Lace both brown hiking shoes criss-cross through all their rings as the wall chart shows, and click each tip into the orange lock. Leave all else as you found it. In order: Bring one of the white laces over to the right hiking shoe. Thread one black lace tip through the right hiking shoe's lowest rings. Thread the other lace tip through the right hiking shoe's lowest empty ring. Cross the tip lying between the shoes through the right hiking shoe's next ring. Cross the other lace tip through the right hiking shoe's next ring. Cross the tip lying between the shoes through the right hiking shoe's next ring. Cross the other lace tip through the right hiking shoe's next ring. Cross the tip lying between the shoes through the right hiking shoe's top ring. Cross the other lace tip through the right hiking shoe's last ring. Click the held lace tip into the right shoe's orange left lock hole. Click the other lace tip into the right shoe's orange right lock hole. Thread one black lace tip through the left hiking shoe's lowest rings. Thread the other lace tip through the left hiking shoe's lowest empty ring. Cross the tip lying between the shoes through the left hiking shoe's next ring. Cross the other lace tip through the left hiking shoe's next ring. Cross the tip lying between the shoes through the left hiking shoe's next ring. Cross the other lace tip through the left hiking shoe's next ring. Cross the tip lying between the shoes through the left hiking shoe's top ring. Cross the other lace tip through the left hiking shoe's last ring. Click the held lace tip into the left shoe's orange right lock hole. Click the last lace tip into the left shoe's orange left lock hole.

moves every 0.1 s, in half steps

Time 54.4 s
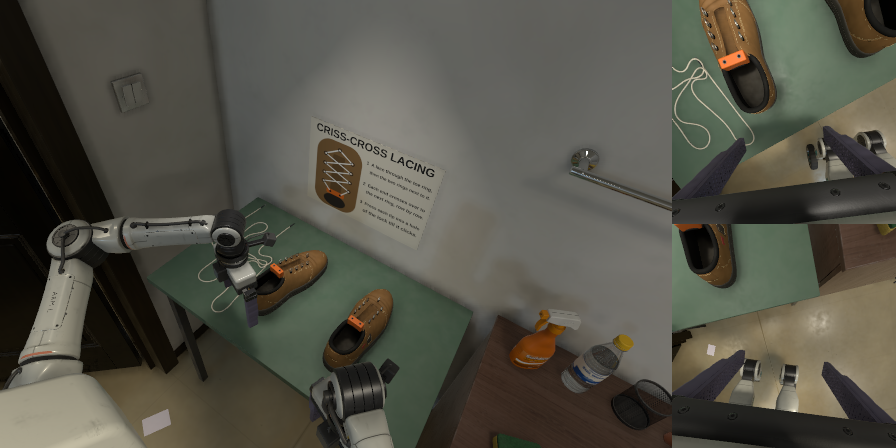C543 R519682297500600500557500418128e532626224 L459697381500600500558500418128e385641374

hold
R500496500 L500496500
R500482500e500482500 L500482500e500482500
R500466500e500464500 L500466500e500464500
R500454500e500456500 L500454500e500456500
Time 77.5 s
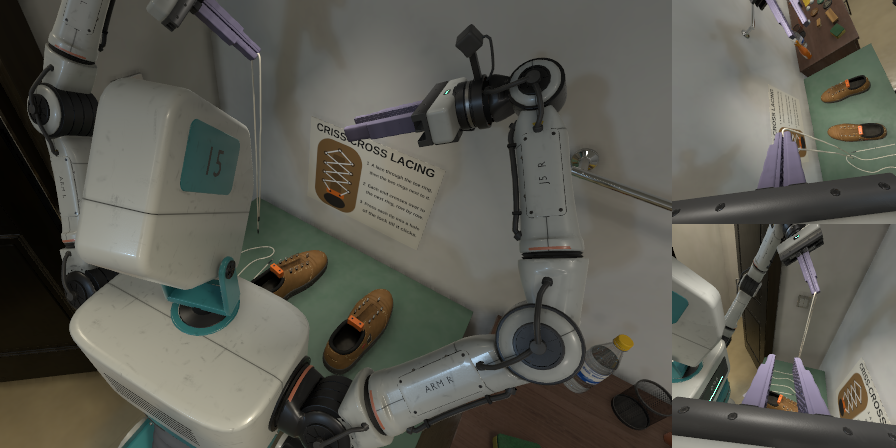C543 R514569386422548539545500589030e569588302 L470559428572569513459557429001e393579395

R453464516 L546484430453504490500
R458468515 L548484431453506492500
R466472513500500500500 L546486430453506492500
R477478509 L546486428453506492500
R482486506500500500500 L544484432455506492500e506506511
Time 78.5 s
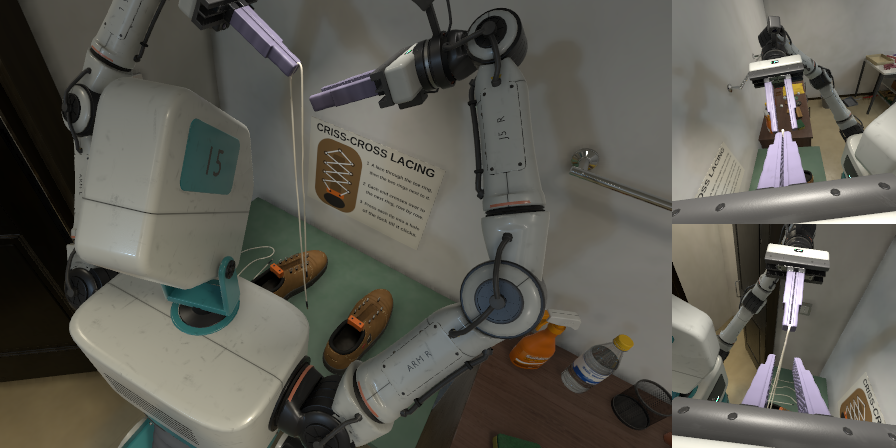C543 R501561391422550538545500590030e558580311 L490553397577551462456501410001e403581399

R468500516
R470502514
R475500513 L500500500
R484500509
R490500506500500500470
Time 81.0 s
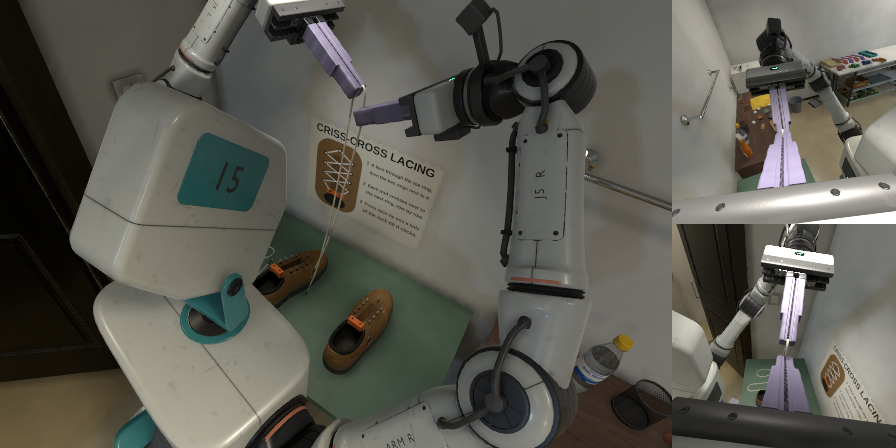C543 R517561379438550561570500571002e551578283 L515553381561550439429500429001e433581411

R498500502 L498500502500498500500
hold
hold
hold
hold
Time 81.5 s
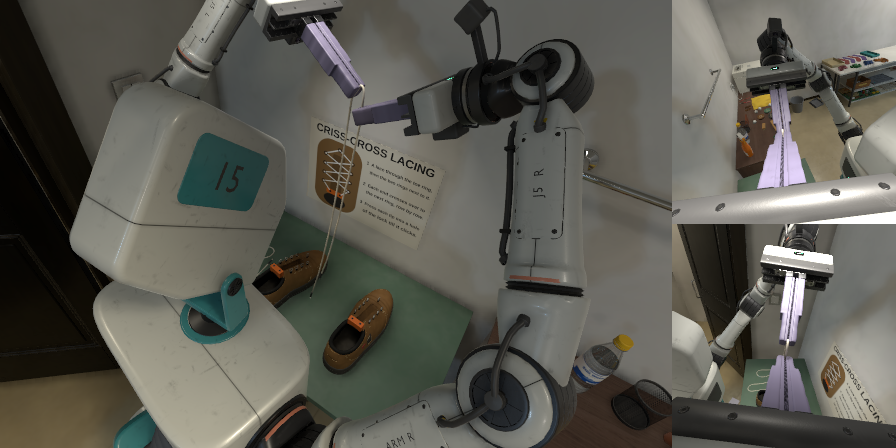C543 R516561379438550561570500571002e551578283 L515553381562550439430500429001e432581411

hold
hold
hold
hold
hold
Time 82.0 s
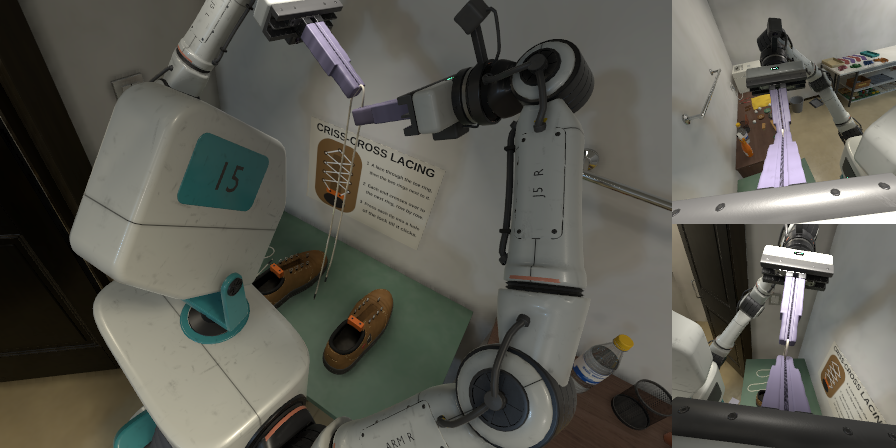C543 R516561379438550561570500571002e551578283 L515553381562550439430500429001e432581411

hold
L500500500500500500515
hold
hold
hold
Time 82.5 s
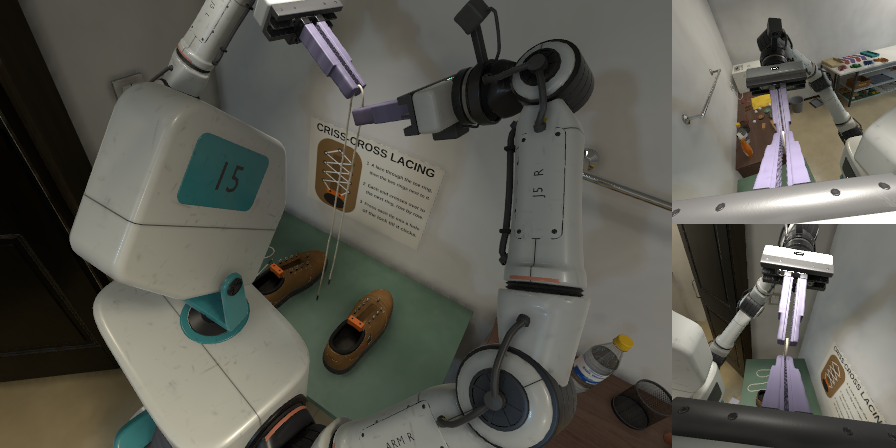C543 R516561379438550561570500571002e551578283 L515553381562550439430500429016e432581411

hold
hold
hold
R502500498 L498500502
R503500497 L494498507
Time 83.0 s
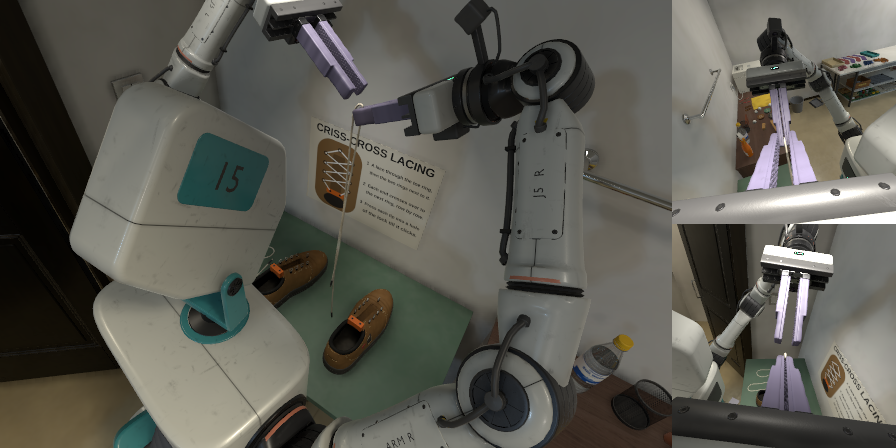C543 R517561379438550561570500571002e551578283 L514553381562550439430500429016e432581412

R508500493 L487496513
R513500488 L482494518
R519500486501500496500 L476498525
R528500486500502492500 L475506531502500500500
R541500492500506484500 L480526535503500503500
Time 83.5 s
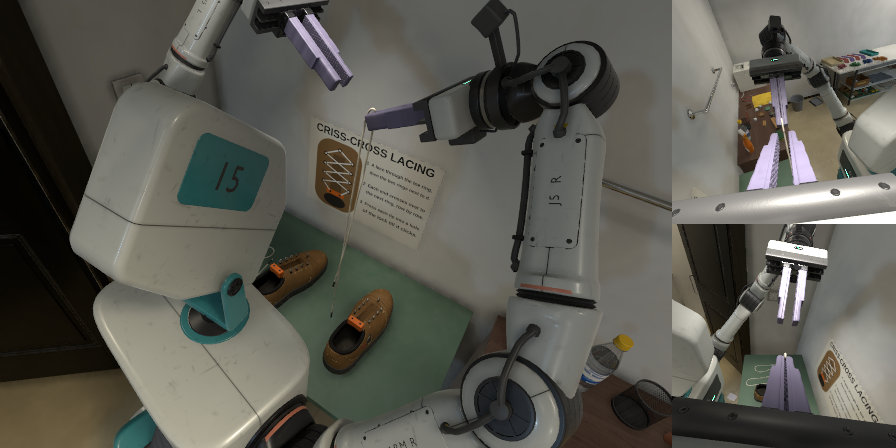C543 R522561376441553562571497570002e551579282 L509553388562551440430500429016e430582413

R553502499500508473500 L493546533503500505500
R566502508500510463500 L505570532505500507500
R576502517500512453500 L514588530508500508500
R582502520501514447500 L521598527508500508500
R584502520502516445500 L523602527508500510500
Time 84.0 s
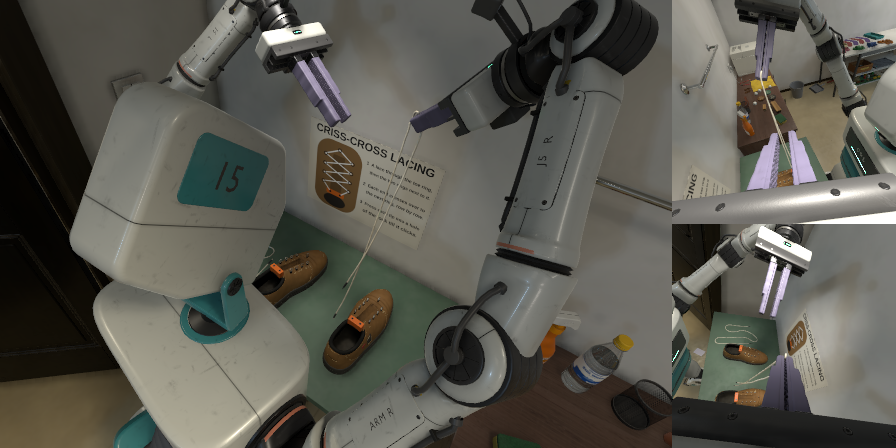C543 R542562379473570567571467563002e543574290 L512575396558558443430500429016e423591423

R587502521502516443500 L523604527510500510500
R589502522502516443500 L525606526510500510500
R589500522502516443500 L523604526508500508500
R587502521500516443500 L523604526508500508500e492528519
R587502521502516443500e503496476 L523604527508500510500
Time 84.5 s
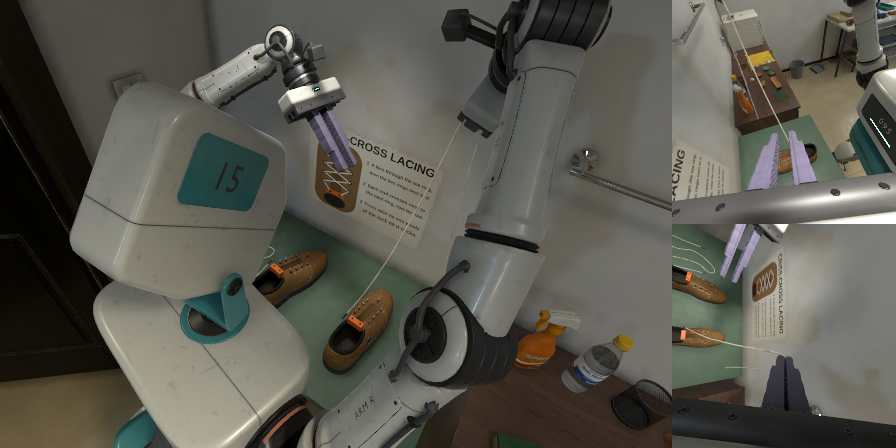C543 R566563385522571567552433553002e537572293 L518605403552568448430500429016e421600430

R587500521502514443500e517502471 L525604528508500510500
R584504520503514447500e524508475 L525602526510500508500
R575510521502512451500e529512480 L523598526510500508500
R562518518500510461500e526512483 L518584522507500508500
R548530515498508473500e523510487 L515566516505500505500
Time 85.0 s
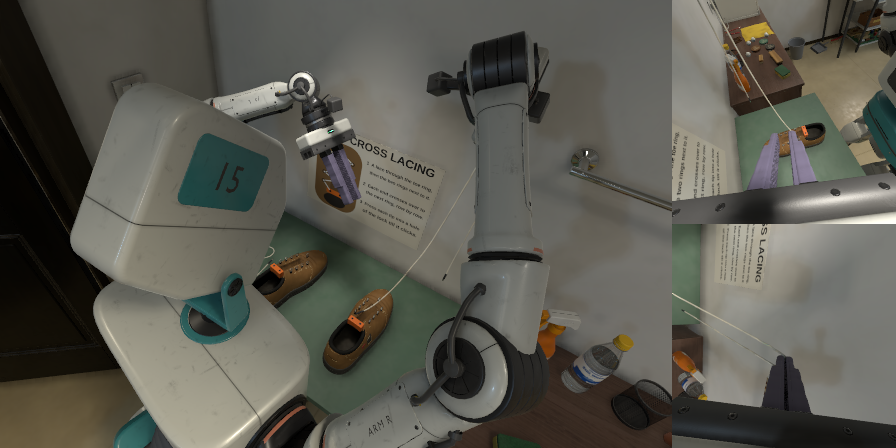C543 R587566390557553563524416548002e543574287 L524631410547575453430499429016e423607434

R532544511497506487500e528514492 L510544512505500503500
R519554508495502497500e528516496 L505526507
R507562504493500505500 L503512503
R500568500492500508500
R494570490490500510500
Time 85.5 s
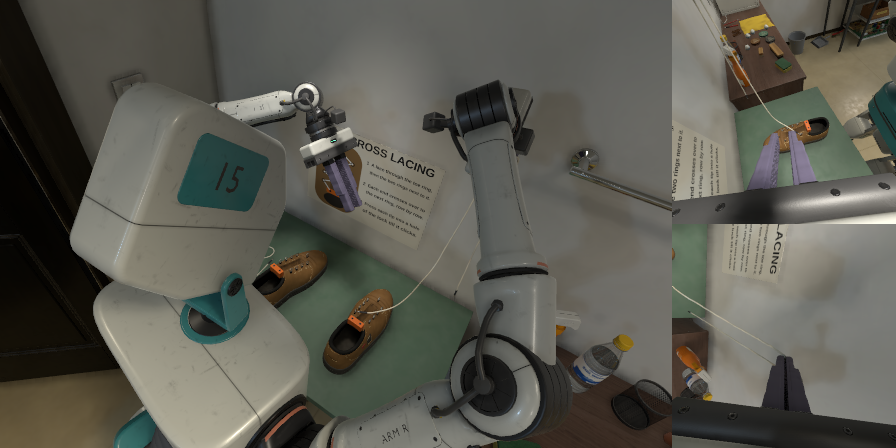C543 R590582391558556559525419553002e549578284 L525636411546576454430500429016e424609435

R488570479487500512500
R478570469487500513500
R472574459484500515500e522516472 L500500500
R468574452484500515500e527520471
R466574448484500517500
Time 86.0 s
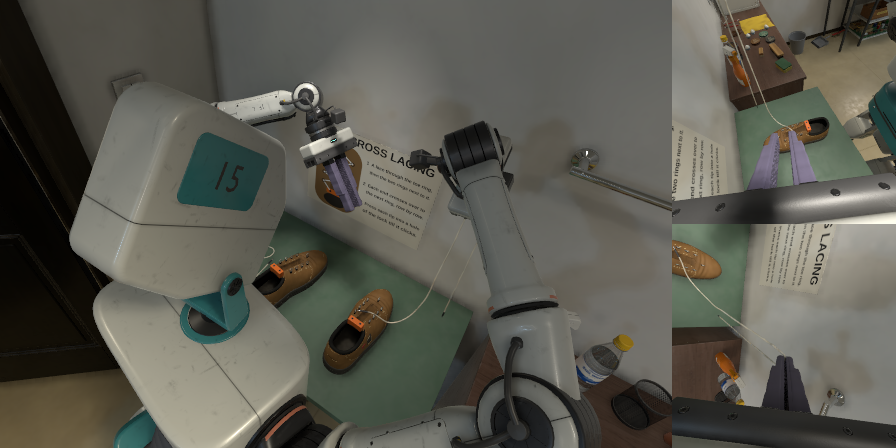C543 R583602381550570551534430563002e555582277 L525636411546576455430500429016e424609435

R466574448482500517500
R464576447482500517500
R464576447482500517500
R466574448484500517500
R466576448484500517500
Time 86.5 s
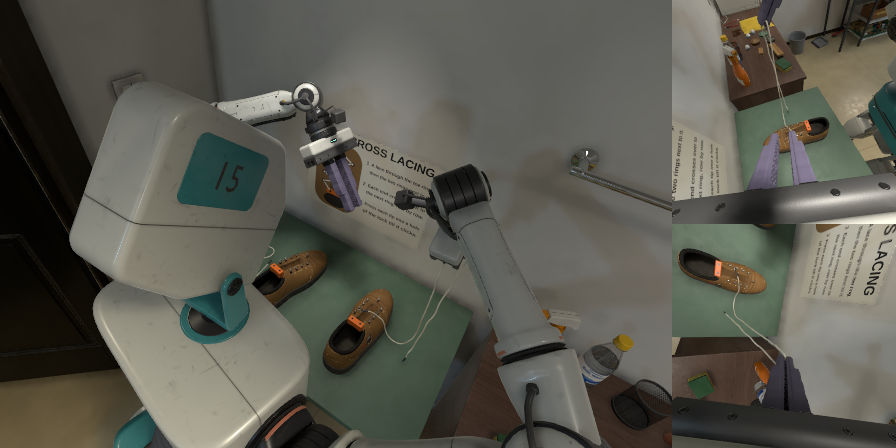C543 R574621367540582541543444571002e560587269 L525636411546576455430500429016e424609435

R466576448482500517500
R466576448482500517500
R466576450484500517500e524532485
R469576452484500515500
R473580457484500515500
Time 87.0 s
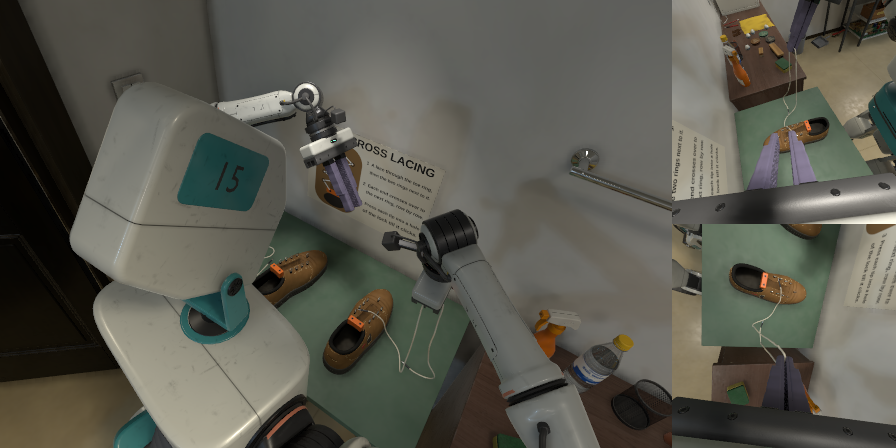C543 R565642353527592527550462578002e565594263 L525636411546576455430500429016e424609435

R475584464484500515500
R478588469484500515500
R482590471487500513500
R482592471487500512500
R481592473487500513500e516524501
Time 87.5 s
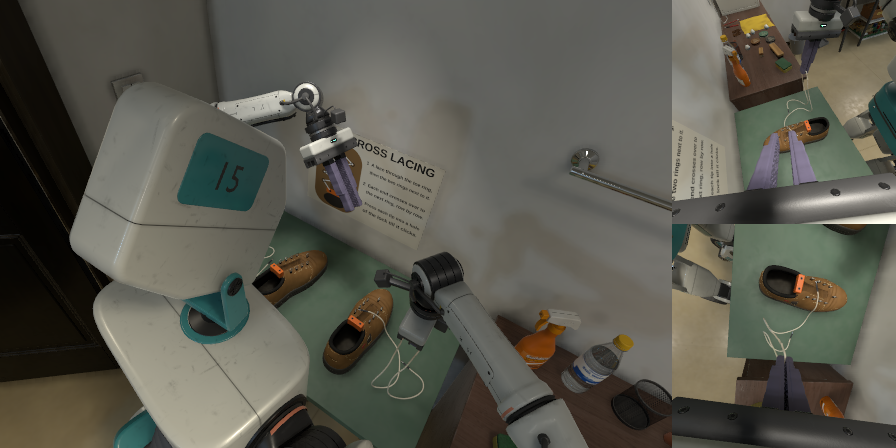C543 R559667344514598514553480582002e571603263 L525636411546576455430500429016e424609435

R483590474487500513500e515524505
R485590476489500512500e517528508
R483592476489500512500e518528510
R485590476490500510500
R488586481492500508500
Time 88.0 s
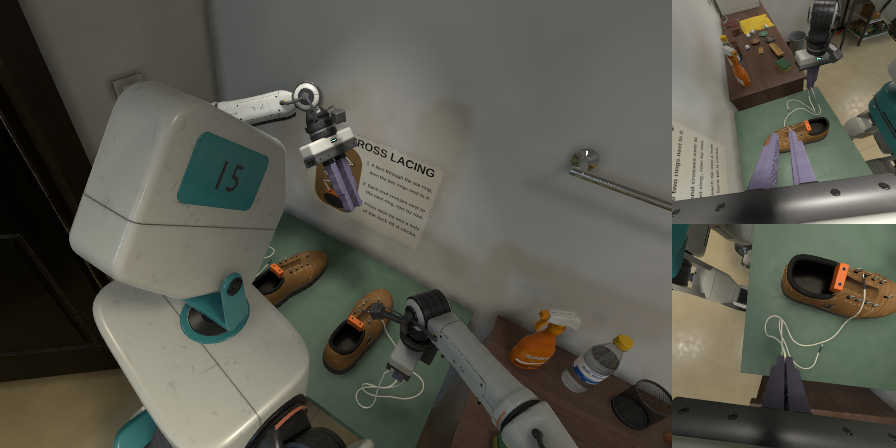C543 R555692337503600503555496584002e575610266 L525636411546576455430500429016e424609435

R491584486495500505500
R492582488497500503500e518544512
R494578490e518550510
R495574493e517552508
R497566495e515548507
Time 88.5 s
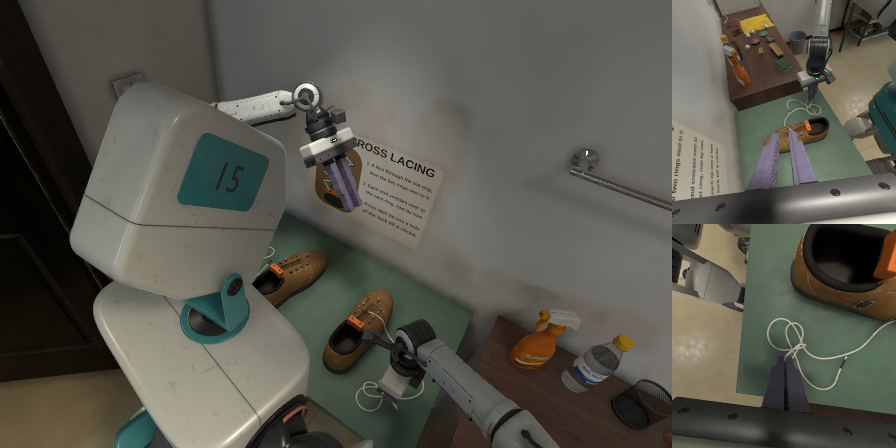C543 R553717334499600500555501584002e580622269 L525636411546576455430500429016e424609435

R497554495e511540505
R498532498e506526501
R500512500
hold
hold
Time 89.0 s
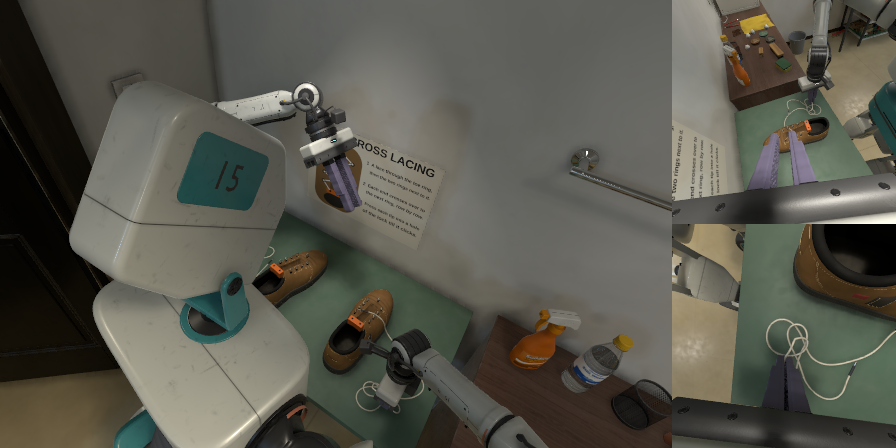C543 R552723334500600500555500584002e582628270 L525636411546576455430500429016e424609435

hold
R498508498
R498514498500500500514
hold
hold
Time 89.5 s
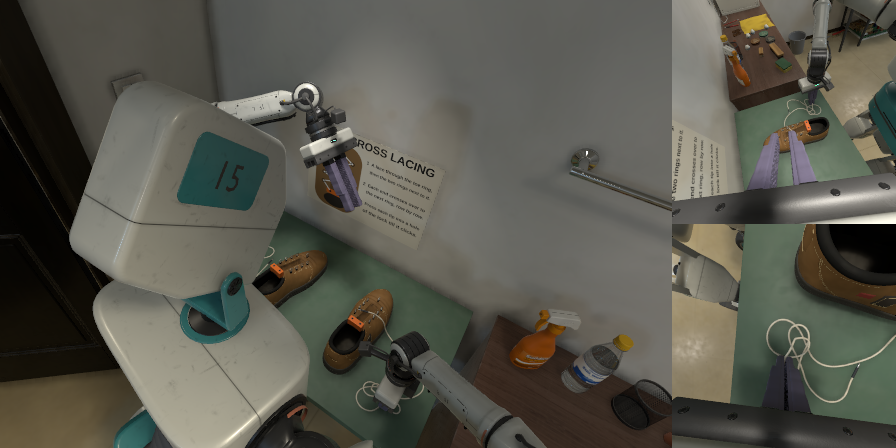C543 R552725333500600500555500584010e582629270 L525636411546576455430500429016e424609435

hold
hold
hold
R500498500 L500504500500498500497
R500488500 L502518500502498502500
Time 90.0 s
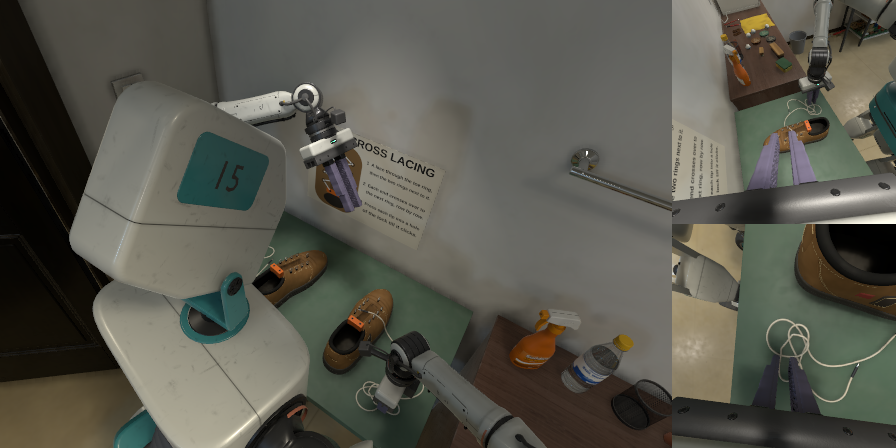C543 R552724333500600500555500584016e582629270 L525636411546577455430500428016e424609435

R502474502500498500500 L506538501503498505500
R506458510500488500500 L512572501503498507500
R514448521502474498500 L516602501504496509500
R527452543503450495500 L518616502506494511500
R540462560506428493500e497478530 L520620500508494512500
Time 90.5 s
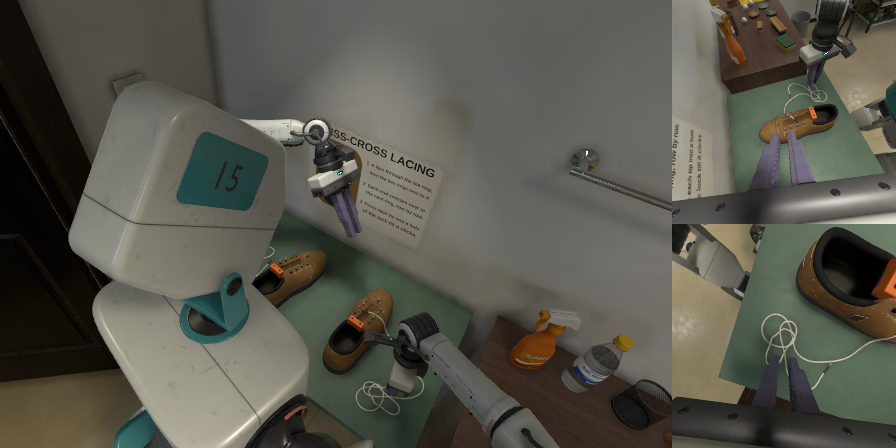C543 R557712340502600502529497596016e581625270 L529661411541582460433497426013e427614437

R546468571506416493500 L520624502508494512500
R549470576504410491500 L518620502508494512500
R551470577505408489500 L516606501506494510500
R551472577505408487500 L514588501507496508500
R549472574503410484500e498492538 L508554500
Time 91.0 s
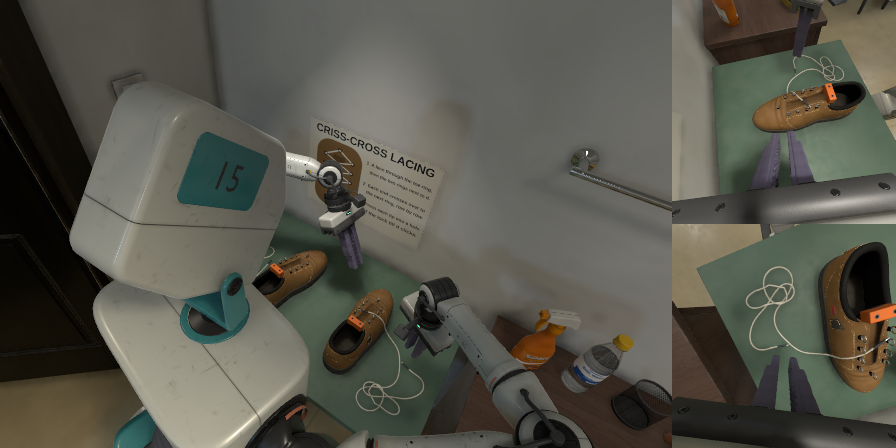C543 R569705359506599509454495588016e581622281 L534688411534588466436495423013e436622438

R545474567503418484500e496492536 L504522501502498500500
R532480550503438488500e496496526
R520488531502460492500 L500502500
R511494517
R503498505500496498500
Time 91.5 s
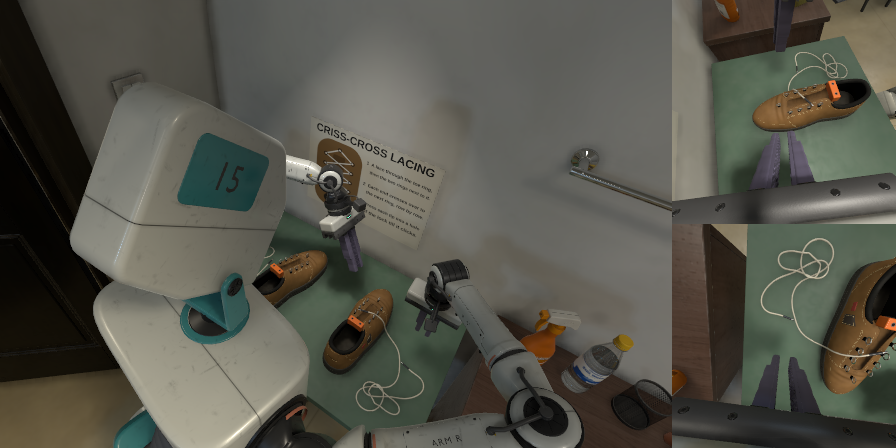C543 R577700371509599514417500555016e580621288 L534691412534588467437496423013e436623438

R500500500
hold
R500500500500498500496
R493498505498486500500 L495498505
R482492508492470500500 L485498511
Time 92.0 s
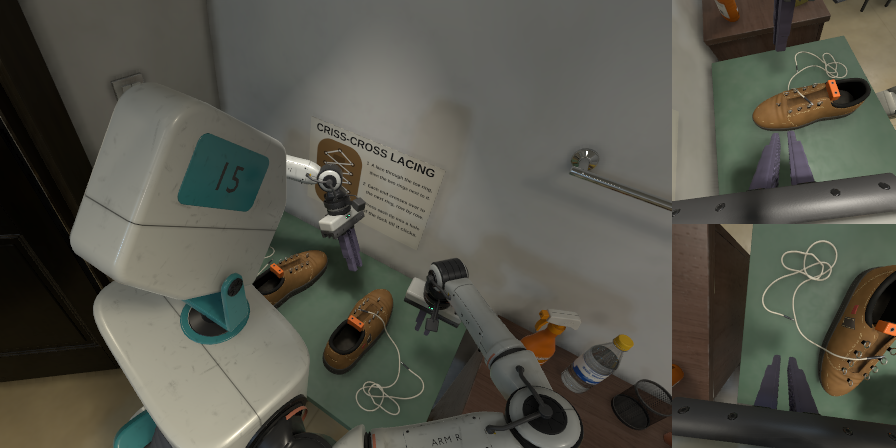C543 R576700372508599513412501548012e580621289 L533691412534588467437496423013e436623438

R468486517485442503500 L473500519
R456480523481420504500 L466502525
R447478527480408508500 L470500524
R443478528481400510500 L480500516
R443484528484398515500 L490500508
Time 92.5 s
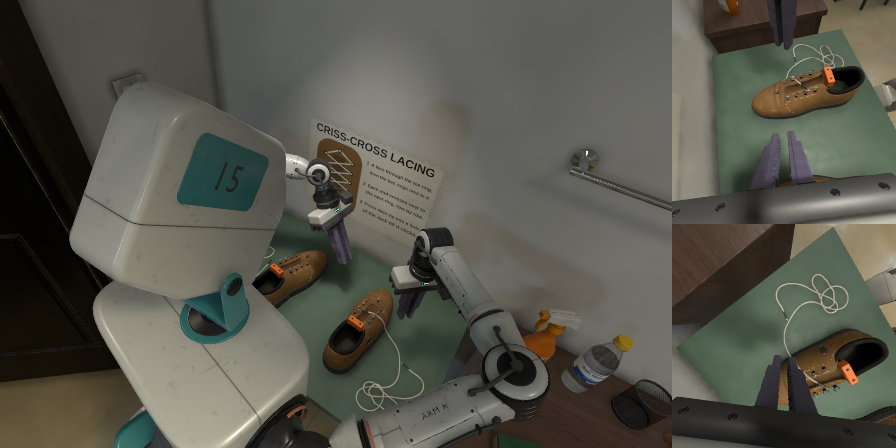C543 R564695378498600499402498478012e577621304 L526691417535588467437496423013e429624440

R442490530486400519500e472510574
R442496530489400522500
R442498530492402525500
R447504525494412525500
R453514520497424524500
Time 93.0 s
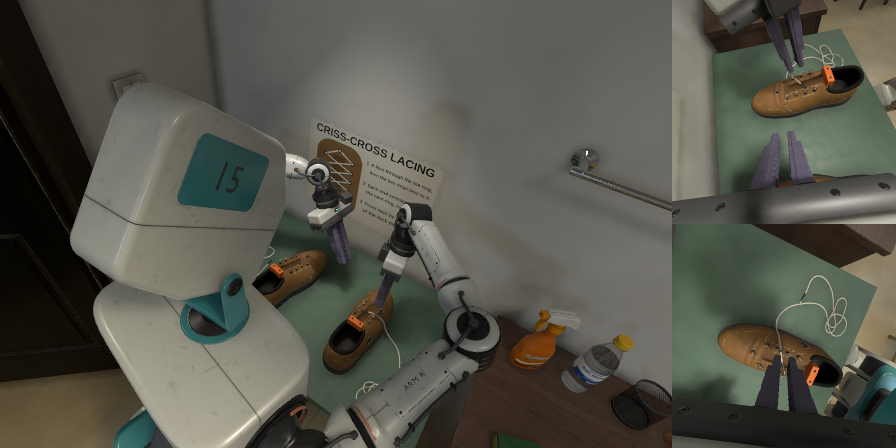C543 R547694386485597480468476409012e568627324 L526691418534588467437496423013e428624440

R465524511498450518500
R479530502500474508500
R493528496502490502500
R497520495
hold
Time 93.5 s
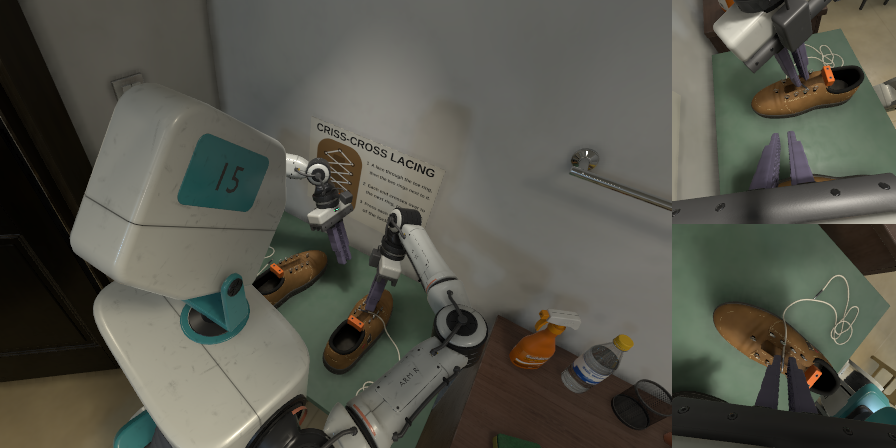C543 R543700386482596477487474404012e566632328 L526691418534588467437496423013e428624440

R500502500
hold
hold
R498508498
R497518497
R498522498
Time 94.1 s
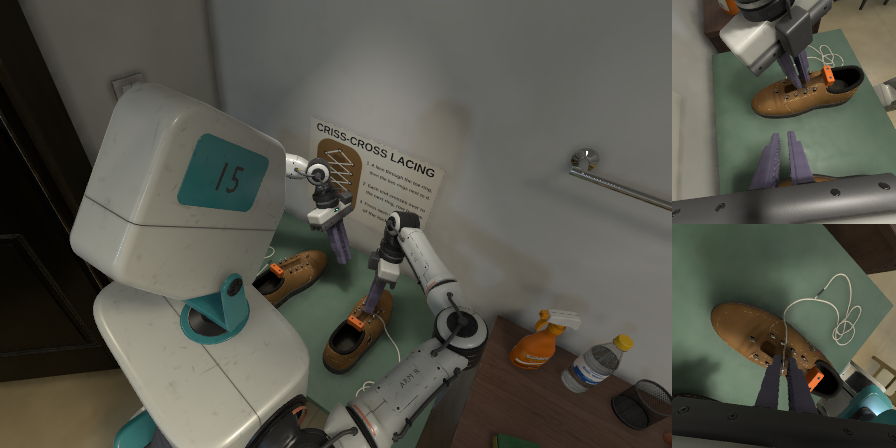C543 R542703386482596477486474404012e567633328 L526691418534588467437496423013e428624440

R498520498
R497514497
R498510498
R500506498
hold
R500502498500500500488
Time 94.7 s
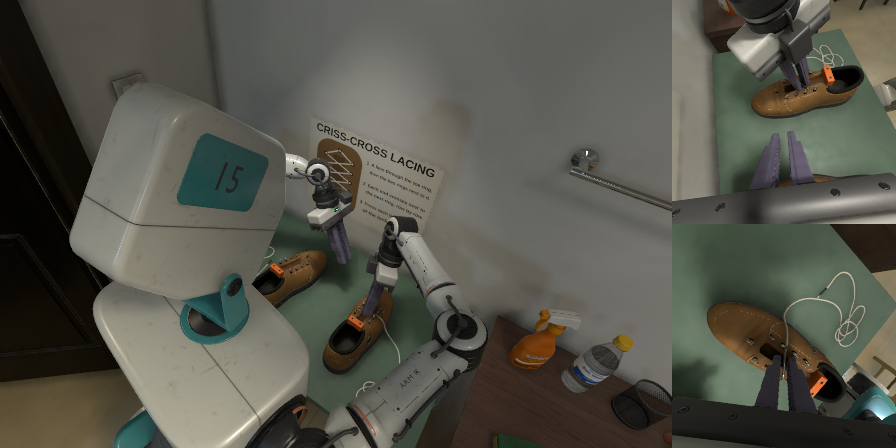C543 R542706386482596477486475404012e567635328 L526691418534588467437496423013e428624440

hold
hold
hold
hold
hold
R502498502
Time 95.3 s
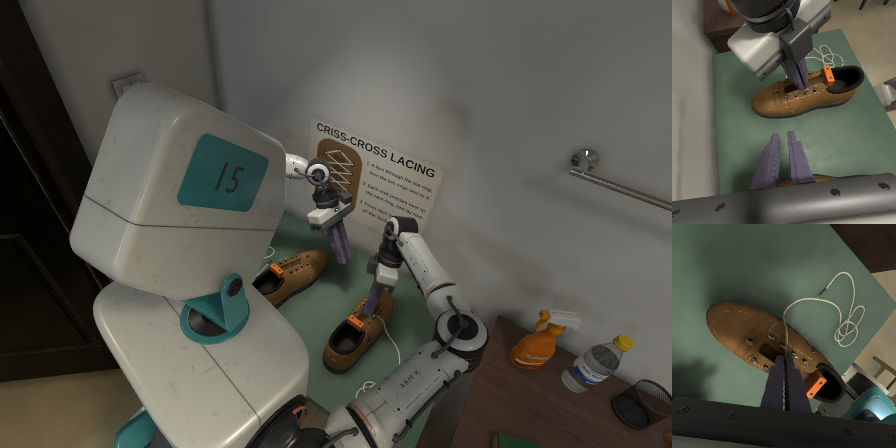C543 R542706385482596477486475404004e567635327 L526691418534588467437496423013e428624440

R503490503
R506472501
R511456494503502497500
R523442480508506493500e521460462
R532434464512508490500e532452439
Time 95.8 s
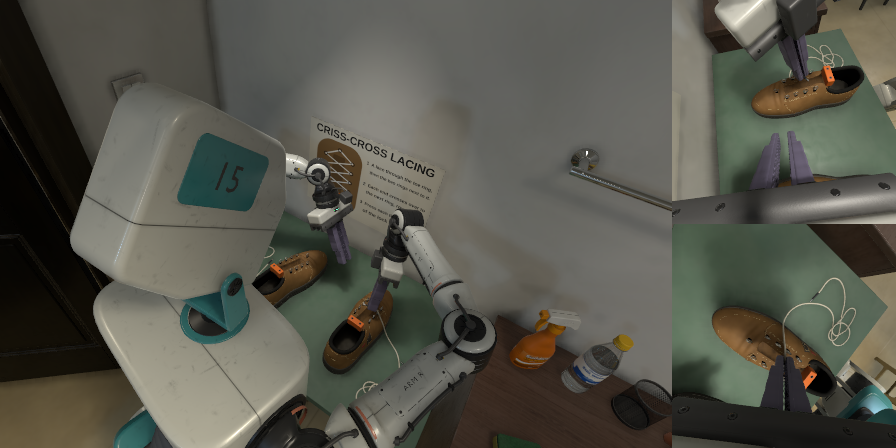C543 R545697384485597480484478404004e569629323 L526691418534588467437496423013e428624440

R540426449515510487500e538450412
R544420438518512485500e534450399
R542414438519514486500
R535408442519514486500
R525402452519514486500
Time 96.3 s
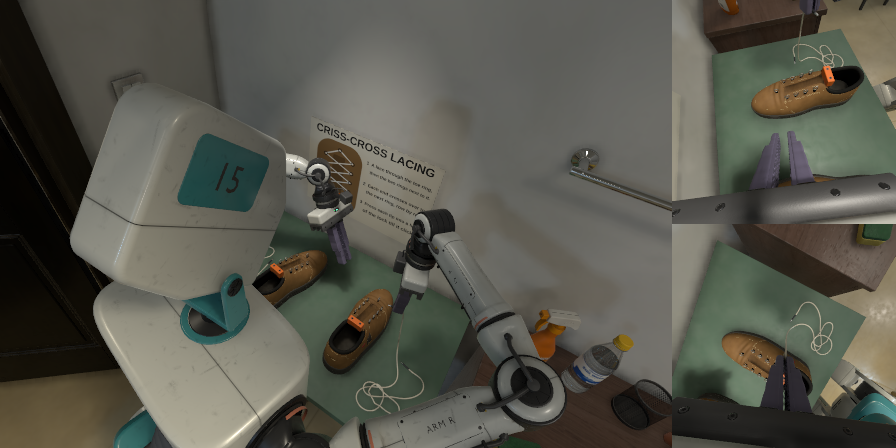C543 R556674368497600500471500404004e578616296 L526691418534588467437496423013e428624440

R516396465519514486500 L500500500
R508390475521514486500e487454446
R502386480521514488500e482452451
R500384482521514488500
R500386482523514489500
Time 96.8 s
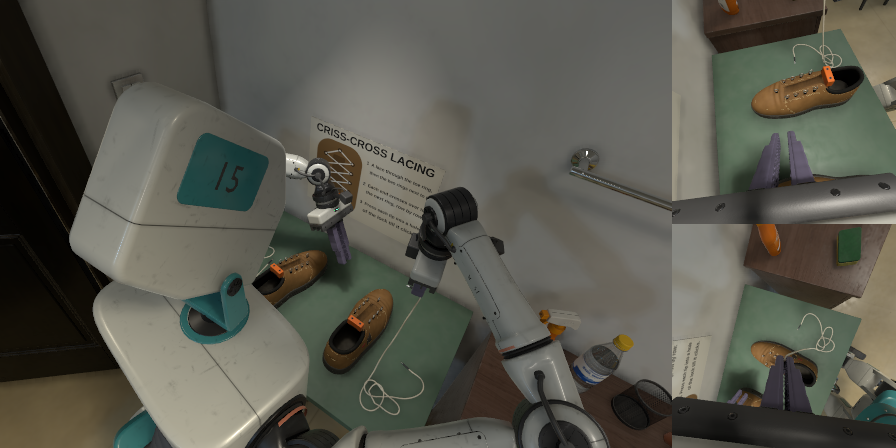C543 R558643361511597521460524412004e574605281 L526691418534588467437496423013e428624440

R500386482525512489500
R500386480525512489500
R500386482525514489500e473464472
R500386484525514489500e471462475
R500386482524512491500e472466479
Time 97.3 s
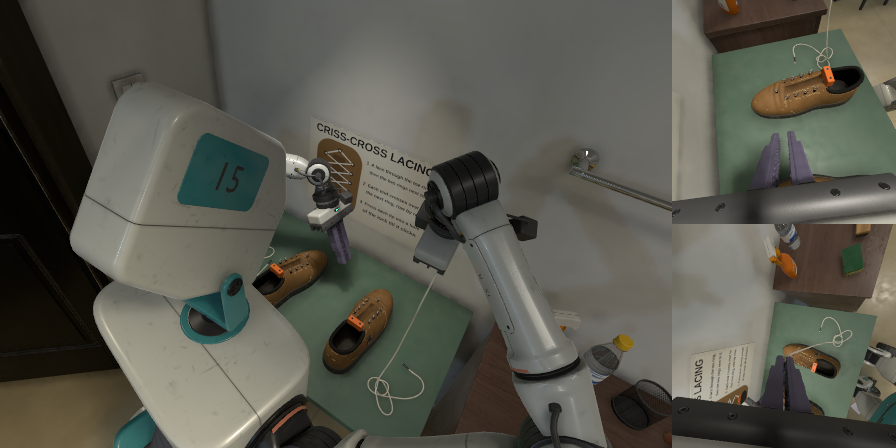C543 R558611356525588541453548426004e568595272 L526691418534588467437496423013e428624440

R500388482526512491500e471468481
R500388482526512491500e471470483
R500386484526510491500e470468487
R501386484526510491500e468470489
R501388484528510492500
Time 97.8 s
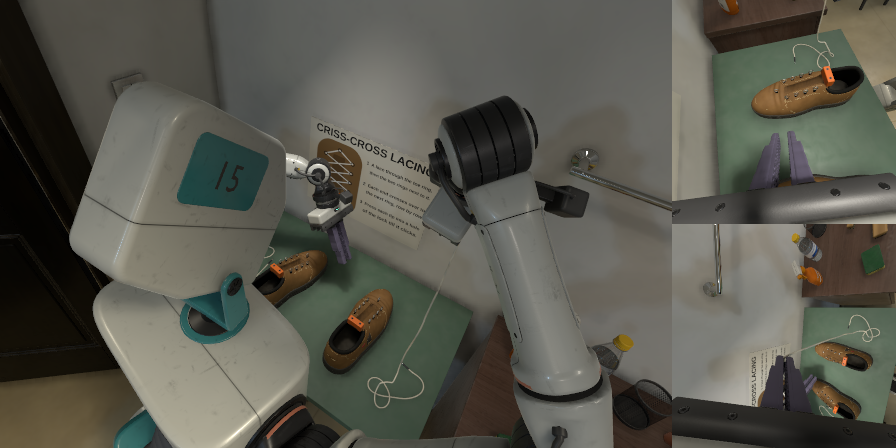C543 R558579351536573558450568446004e559586268 L526691418534588467437496423013e428624440

R500400484526510493500
R501414488522508495500
R502438492515506495500
R501464496511504496500
R500484498
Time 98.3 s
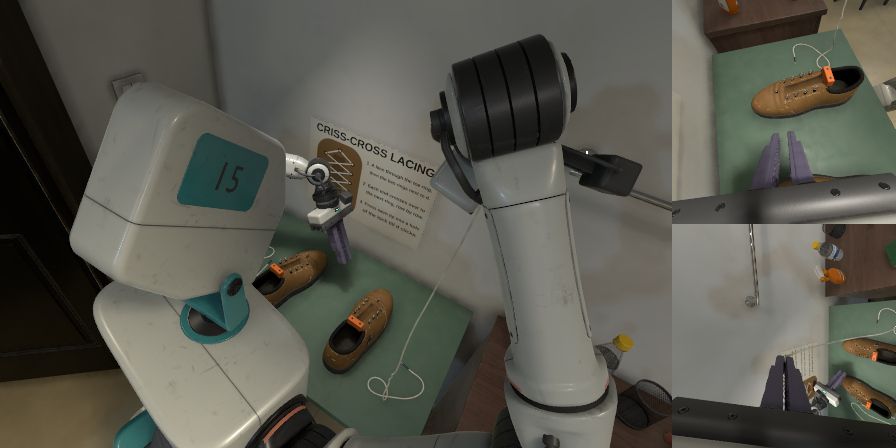C543 R558560347542561567450578461004e553581268 L526691418534588467437496423013e428624440

hold
hold
hold
hold
hold
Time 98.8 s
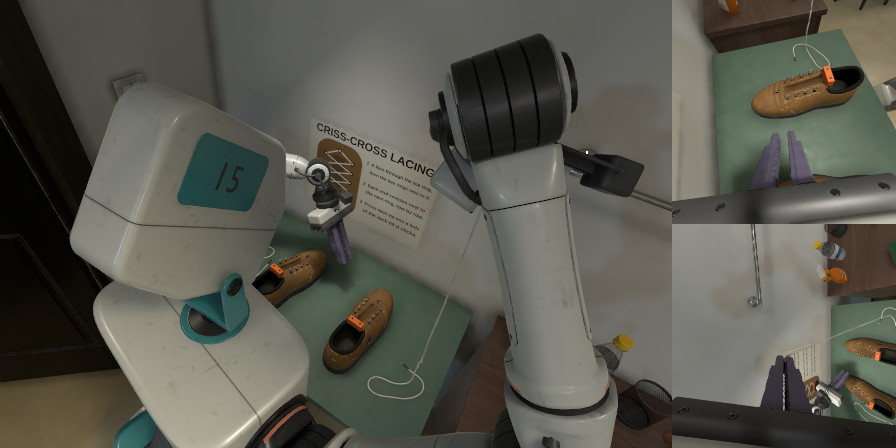C543 R558559347543559568451579463004e553581268 L526691418534588467437496423013e428624440

hold
hold
hold
hold
hold
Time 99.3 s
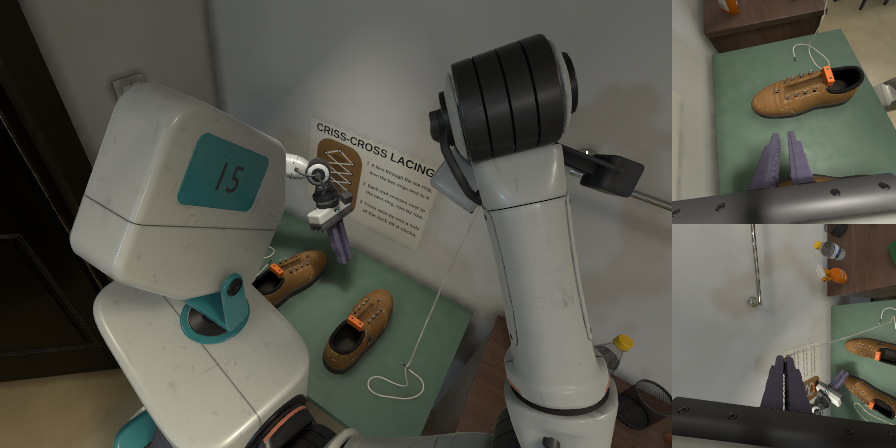C543 R558559347543559568451578463004e553581268 L526691418534588467437496423013e428624440

hold
hold
hold
hold
hold
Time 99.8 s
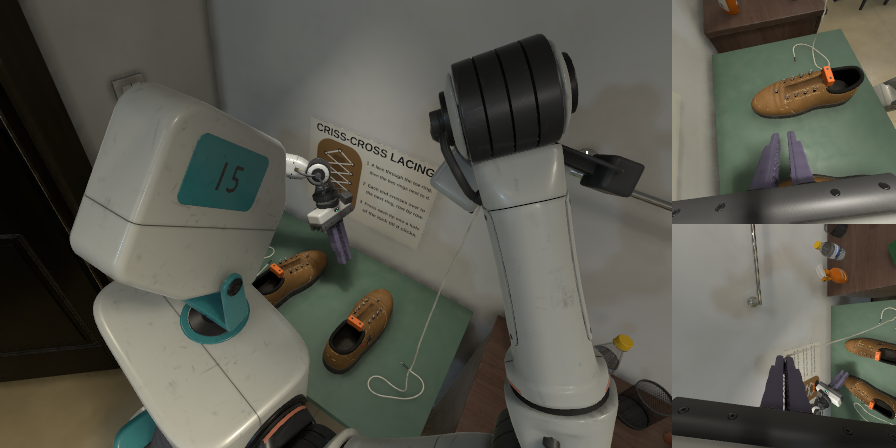C543 R558559347543559568451578463004e553581268 L526691418534588467437496423013e428624440

hold
hold
hold
hold
hold
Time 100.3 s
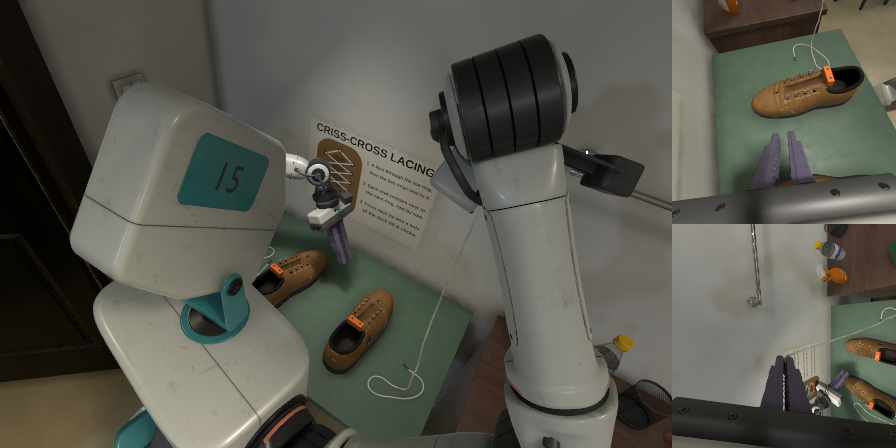C543 R558559347543559568451578463004e553581268 L526691418534588467437496423013e428624440

hold
hold
hold
hold
hold
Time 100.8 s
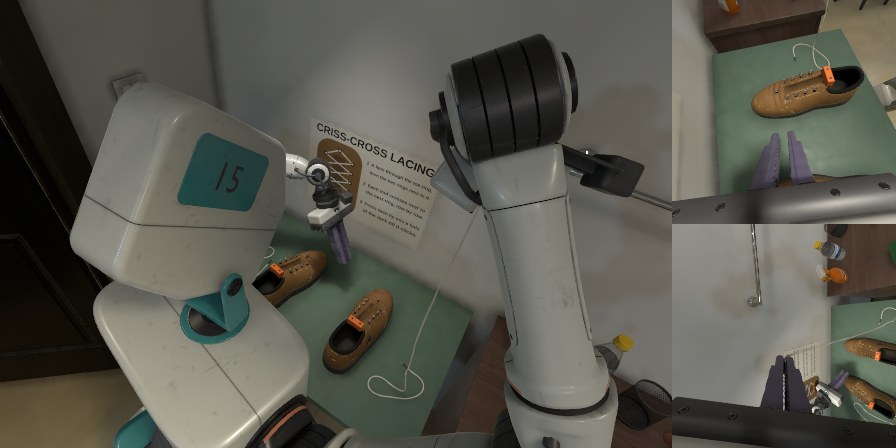C543 R558559347543559568451578463004e553581268 L526691418534588467437496423013e428624440

hold
hold
hold
hold
hold
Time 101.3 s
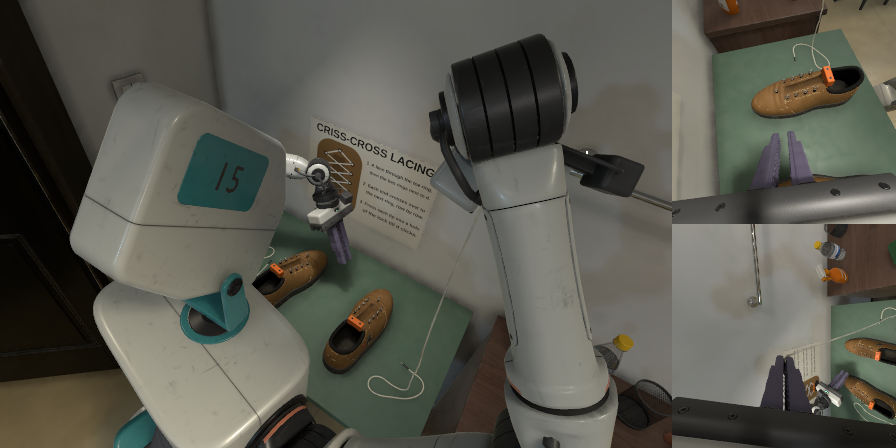C543 R558559347543559568451578463004e553581268 L526691418534588467437496423013e428624440

hold
hold
hold
hold
hold
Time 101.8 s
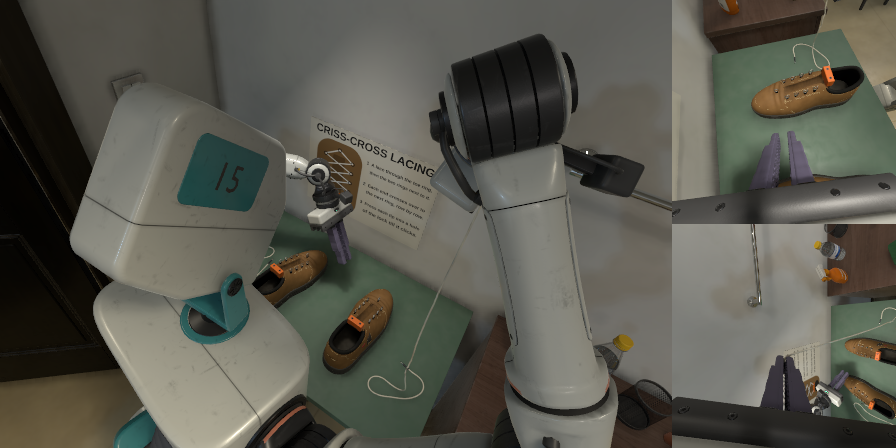C543 R558559347543559568451578463004e553581268 L526691418534588467437496423013e428624440

hold
hold
hold
hold
hold
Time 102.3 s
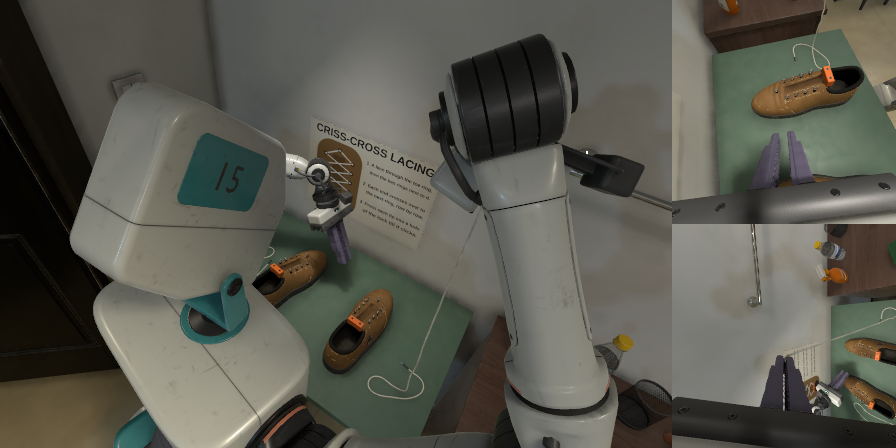C543 R558559347543559568451578463004e553581268 L526691418534588467437496423013e428624440

hold
hold
hold
hold
hold
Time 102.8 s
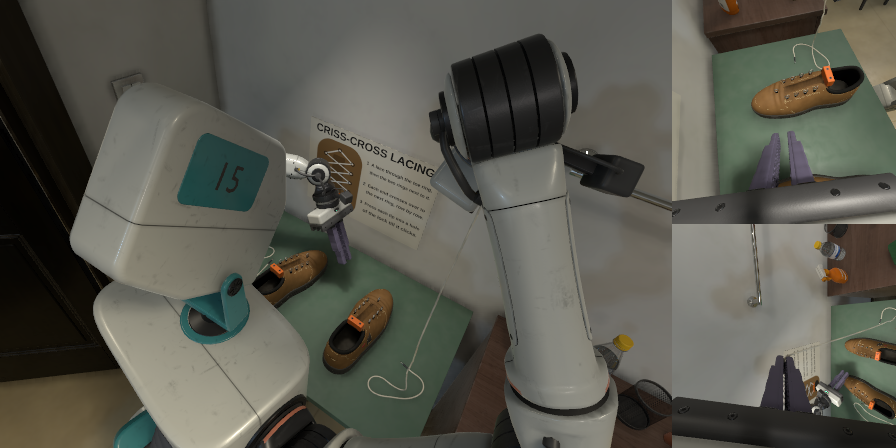C543 R558559347543559568451578463004e553581268 L526691418534588467437496423013e428624440

hold
hold
hold
hold
hold
